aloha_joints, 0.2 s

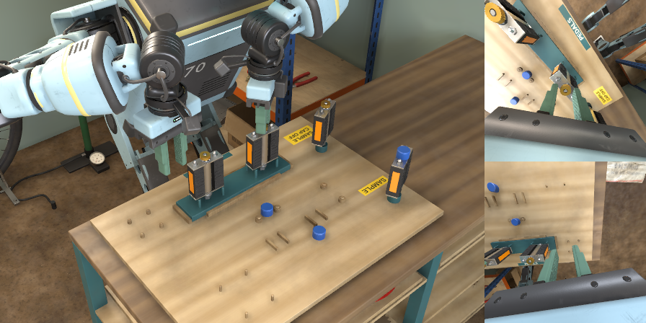R joints 142 60 -90 113 109 -104 46, 438 -301 1058, 0 0 -100, 14 -99 0, 28. L joints 151 6 -104 105 119 -74 129, 379 -44 996, 0 0 -100, -62 78 0, 29. Torso joints 378. Base. Camera 1187 -723 1762, -61 47 -64, 61 79 0
[2.627, 0.096, -1.815, 1.826, 2.078, -1.284, 2.256, 0.26, 2.481, 1.056, -1.573, 1.972, 1.899, -1.809, 0.811, 0.25, 0.378, 0.000, 0.000, 0.000]

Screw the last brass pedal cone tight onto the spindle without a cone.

[2.660, 0.089, -1.846, 1.827, 2.109, -1.252, 2.530, 0.26, 2.482, 1.055, -1.573, 1.971, 1.899, -1.809, 0.811, 0.25, 0.378, 0.000, 0.000, 0.000]
